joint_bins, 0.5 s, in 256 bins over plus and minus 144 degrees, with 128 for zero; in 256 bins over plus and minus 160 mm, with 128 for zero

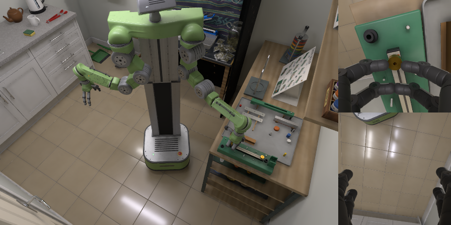R joints 101 -34 69 80 114 155 32, 22 -514 143, 0 0 -100, 95 -31 0, 126, tips 18 -74 147, 18 74 147, -18 74 147, -18 -74 147. L joints 37 -13 77 29 38 -114 -44, 432 455 78, 0 -1 -100, -70 71 -1, 16, tips 18 16 131, 18 -16 131, -18 -6 127, -18 7 127. Torso joints 787. Base. Camera 1136 77 1341, -62 -2 -79, 2 100 -4

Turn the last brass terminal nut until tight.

128 128 128 128 128 128 128 255 128 128 128 128 128 128 128 128 128 128 128 128 126 127 124 136 130 124 78 1 128 132 130 128 123 131 128 123 130 128 133 130 128 128 128 128
